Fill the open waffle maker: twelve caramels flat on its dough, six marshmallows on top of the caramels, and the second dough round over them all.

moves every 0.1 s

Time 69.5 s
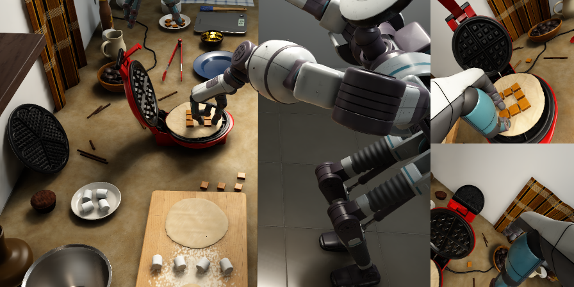C542 R457671575500600500400500492119t521486652i530630654m506630655e527665671 L496728528498600500600502504009t521464653i524424655m509445587e574637431

Lt500501500i500499500
Lt500503500i499497500
Lt500503500i499497500
Lt500502500i499496500m500500502
Lt501499500m500500503
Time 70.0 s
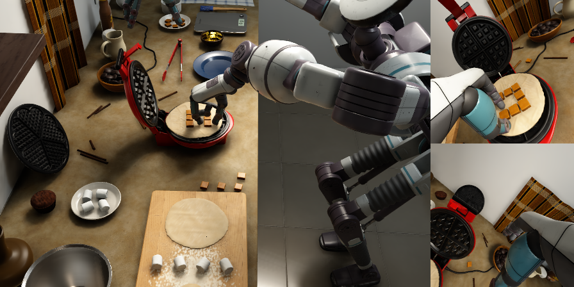C542 R457671575500600500400500492119t521486652i530630654m506630655e527665671 L496728528498600500600502504014t521467653i523420655m509445588e574637431

hold
Lm500500503
L500499500
L500495500m500500502
L500489498
L500484490500501500500m500500501
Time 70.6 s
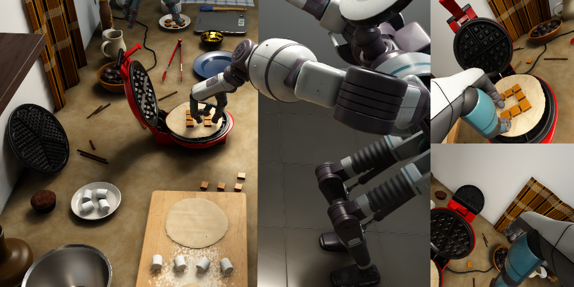C542 R457671575500600500400500492119t521486652i530630654m506630655e527665671 L496726528498600500600502504013t521465653i523419655m509446592e575636431

L500484480500503500500
L499492467500505500500
L499502457500506500500e528526466
L498509453500507500500e530532463
L498512453500508500500e531534465
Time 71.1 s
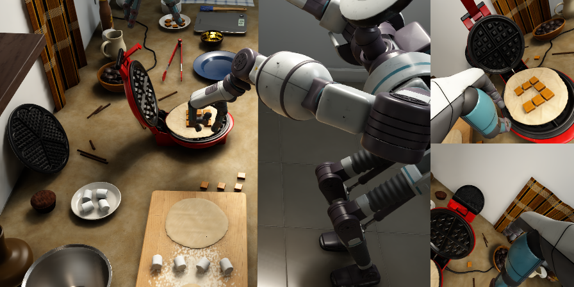C542 R457671575500600500400500492119t521486652i530630654m506630655e527665671 L496723514498600500600502497013t522465653i523419655m509446592e588645417

L498512454500508500500
L499512454500508500500
L499512454500508500500
L499514454499507500500
L499517460499506500500
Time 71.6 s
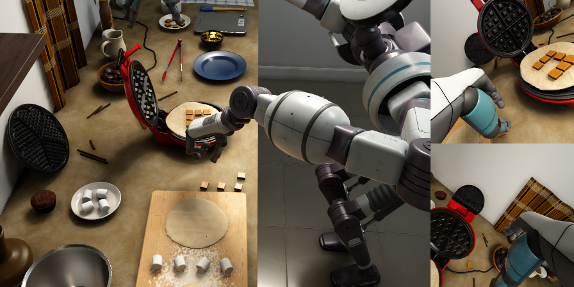C542 R457671575500600500400500492119t521486652i530630654m506630655e527665671 L495730488498600501598502481013t522465653i523419655m509446592e605661403

L498519468500505500500
L499519481500503499500e509519492
L499516491
L500509498499501500500
hold
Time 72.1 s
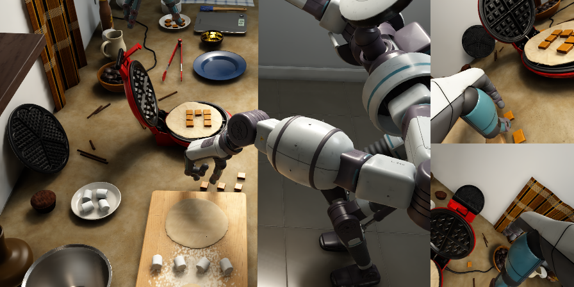C542 R457671574500600500400500492119t521486652i530630654m506630655e527665671 L494738479498600501597502476013t522465653i523419655m509446592e609669399

hold
hold
L500507500500502500500
L500513501500504500500
L500514500501504500500
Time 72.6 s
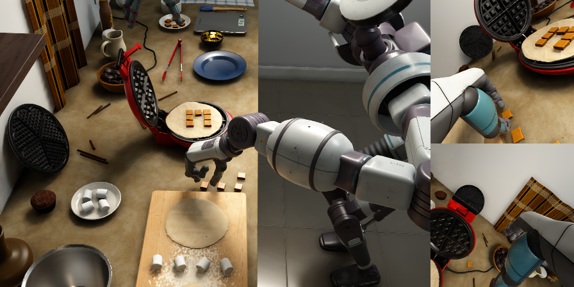C542 R457671575500600500400500492119t521486652i530630654m506630655e527665671 L495741479498600500596502473013t522465653i523419655m509446592e609670399

L500510500t500498500i501504500
L500506500500500500500t500494500i501507500
L500503501
Lt500494500i501507500
Lt500498499i500503499
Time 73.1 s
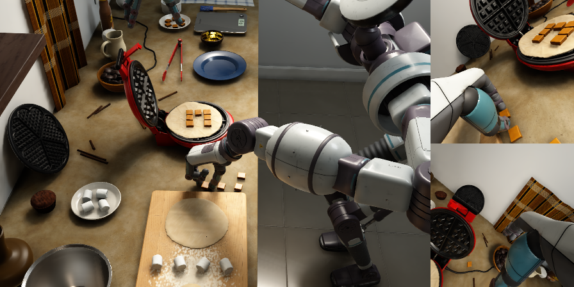C542 R457671575500600500400500492119t521486652i530630654m506630655e527665671 L495743479498600501596502471007t521462654i524424656m509446593e609670399

Lt501496499i501504499m500500498
Lm500500497
Lt501495499i501504499m500500496
L500496500i500504499m500500496
L499490501500501500500
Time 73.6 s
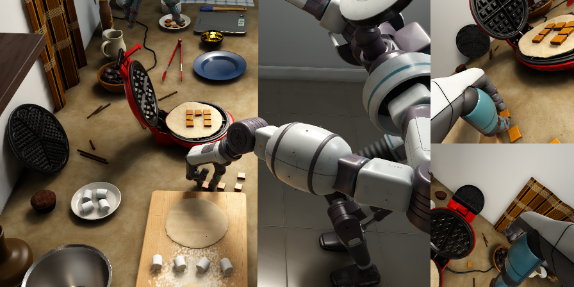C542 R457671575500600500400500492119t521486652i530630654m506630655e527665671 L495743479498600500596502471006t521462653i524426655m509445589e609670399

L497481507500505500500
L495475515500510500500
L491473526500517500500
L488474535500522500500
L486477540500526500500e467485516
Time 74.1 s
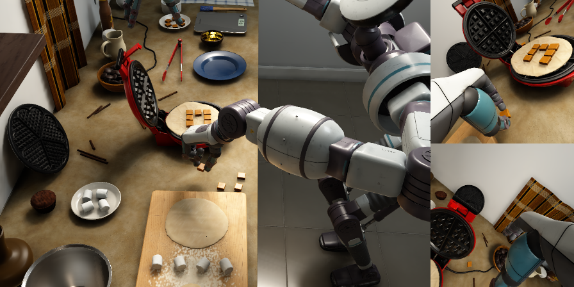C542 R457671574500600500400500492119t521486652i530630654m506630655e527665671 L492732487498600501589502455006t521462653i524426655m509445587e602663403

L485479542501528500500e463491517
L485481542501530500500e460496518
L485483543501531500500
L485486544501531499500
L485489545501530499500
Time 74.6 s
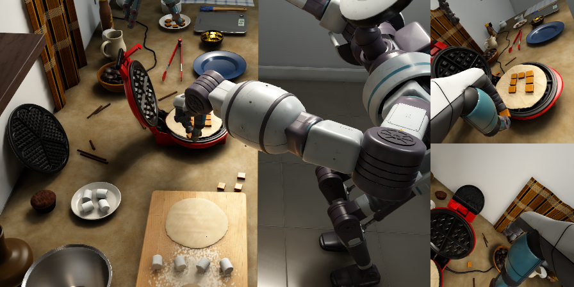C542 R457671574500600501400500492119t521486652i530630654m506630655e527665671 L484721510499600501550502414006t521462653i524426655m509445587e581659414

L485493545500528500500
L485498545500526500500
L487504541500523500500
L489509535501518500500
L493512522501512500500
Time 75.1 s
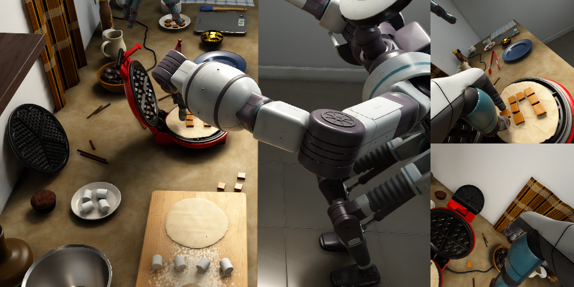C542 R457671575500600500400500492119t521486652i530630654m506630655e527665671 L477720530500600502512502401006t521462653i524426655m509445587e558662430

L497513510500507500500
L499508503
hold
hold
hold
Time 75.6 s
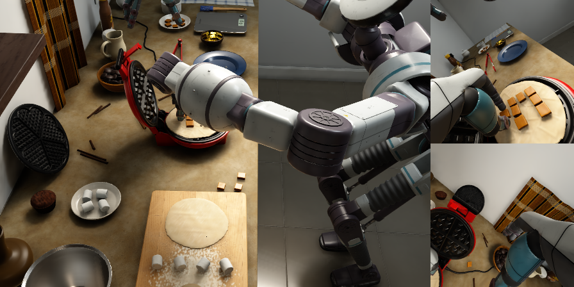C542 R457671574500600500400500492119t521486652i530630654m506630655e527665671 L476724535500600502503502400006t521462653i524426655m509445587e555664432

L499501500500501500500
L498503501500503500500
L498506501
L499508500
L500508500
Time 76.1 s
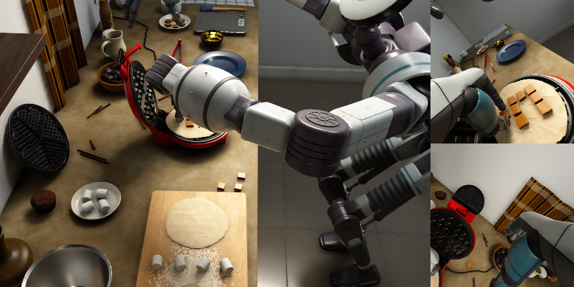C542 R457671575500600500400500492119t521486652i530630654m506630655e527665671 L475726535500600502500502400006t521462653i524426655m509445587e553665433

L501506500t501496499i500503499
Lt500499500i500501500
Lt500501500i500499500
hold
Lt500501500i500499500
